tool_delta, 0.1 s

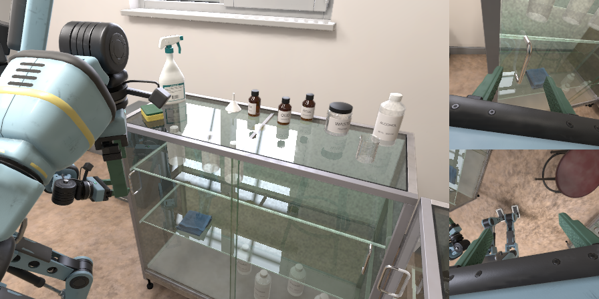R -184 305 456, 0 100 1, 28 1 -96, 110. L -399 727 969, 69 36 63, 68 -1 -74, 68. Camera 1453, 0 50 86, 100 0 0

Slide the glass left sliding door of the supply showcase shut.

R500500500 L500500469500501500504
